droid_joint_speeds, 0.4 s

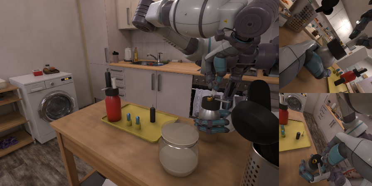R joints -23 139 65 111 140 -112 -143, 532 -196 229, -4 3 -100, -89 -45 3, 2, tips 22 45 153, 30 64 154, 6 70 155. L joints 63 25 -61 128 2 -38 125, 548 -236 82, -2 -100 -8, -100 2 1, 43, tips 22 -22 152, 30 -88 154, 6 -82 153. Torso joints 382. Base. Camera 1152 -271 409, -88 -33 -34, -34 94 -3

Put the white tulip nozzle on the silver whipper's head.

[-0.04, -0.01, -0.02, 0.01, -0.03, 0.04, -0.02, 1.00, 0.000, 0.000, 0.000, 0.000, 0.000, 0.000, 0.000, 0.000, 0.000, 0.00, 0.00, 0.00, 0.00, 0.00, 0.00, 0.00, 0.76, 0.000, 0.000, 0.000, 0.000, 0.000, 0.000, 0.000, 0.000, 0.000, 0.000, 0.000, 0.000, 0.000]
